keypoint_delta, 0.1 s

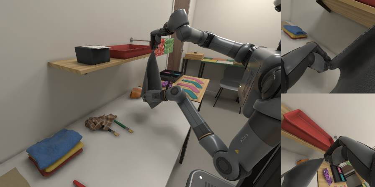R 82 78 811, -12 91 40, -54 -40 74, 0, tips 14 42 123, 24 52 125, 6 48 122, -13 47 121. L 45 358 723, -24 48 84, 96 -1 28, 0, tips 17 -38 124, 24 -52 125, 6 -50 125, -13 -48 121. Base. Camera 1317, 1 43 90, 100 -2 0

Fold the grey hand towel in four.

R501500501500500500500500500t508539477i498472486m500491495r499501500 L500500500500500499499500499t506457475i498529485m500513493r500500500 B500500500
